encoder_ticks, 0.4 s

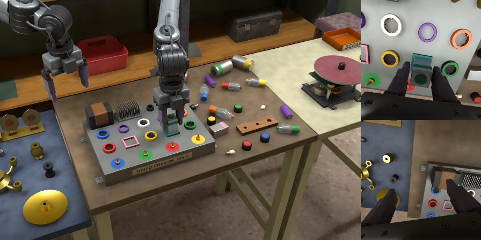R joints -34 30 -33 124 -14 -80 40, 135 -150 199, 0 0 -100, -29 96 0, 94. L joints -17 4 -27 90 15 -73 12, 272 111 93, 0 0 -100, 1 100 0, 42. Torso joints 723. Base. Camera 1128 -274 880, -69 34 -64, 42 91 2
1662,2391,1668,3461,1894,1142,2503,94,1856,2090,1743,3077,2215,1215,2183,42,723,0,0,2048

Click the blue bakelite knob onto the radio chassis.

1663,2392,1667,3459,1894,1143,2504,94,1856,2095,1736,3088,2221,1204,2184,48,724,0,0,2048
